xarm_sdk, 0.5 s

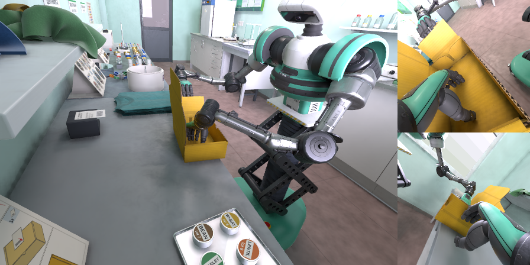R 461 -227 875, 3 54 -84, 5 84 54, 47, tips 15 16 124, 21 77 126, 4 79 125, -12 81 122, -28 82 109. L 489 28 797, 3 -1 -100, 5 100 -1, 80, tips 15 0 124, 21 -93 125, 4 -97 125, -12 -94 122, -28 -93 108. Base. Camera 733 662 1244, -31 -81 -50, -95 32 7
right.set_servo_cartesian([460.9, -226.6, 874.5, 147.0, 0.1, 176.8])
right.set_gripper_position(412)
right.move_thumb(15.1, 16.2, 124.4)
right.move_index(20.6, 76.6, 125.5)
right.move_middle(4.0, 78.8, 125.3)
right.move_ring(-12.2, 80.7, 121.8)
right.move_little(-27.8, 82.3, 109.3)
left.set_servo_cartesian([488.8, 27.8, 796.6, -179.6, 1.6, 177.0])
left.set_gripper_position(712)
left.move_thumb(15.2, 0.3, 124.4)
left.move_index(21.4, -93.2, 125.0)
left.move_middle(3.9, -97.0, 124.9)
left.move_ring(-12.2, -93.9, 122.1)
left.move_little(-27.7, -93.3, 107.7)
base.move(0.0, 0.0, 0.0)

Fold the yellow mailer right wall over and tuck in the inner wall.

right.set_servo_cartesian([467.4, -177.8, 890.1, 141.0, -0.2, 176.5])
right.set_gripper_position(247)
right.move_thumb(15.6, 26.2, 123.4)
right.move_index(20.6, 70.6, 125.0)
right.move_middle(4.0, 72.2, 124.8)
right.move_ring(-12.2, 73.9, 121.8)
right.move_little(-27.9, 76.3, 109.3)
left.set_servo_cartesian([487.8, 29.8, 782.5, -180.1, 0.8, 176.9])
left.set_gripper_position(693)
left.move_thumb(14.5, -0.5, 124.4)
left.move_index(21.4, -93.4, 125.0)
left.move_middle(3.9, -96.2, 126.9)
left.move_ring(-12.2, -94.1, 122.0)
left.move_little(-27.1, -94.2, 107.2)
base.move(0.0, 0.2, 0.0)
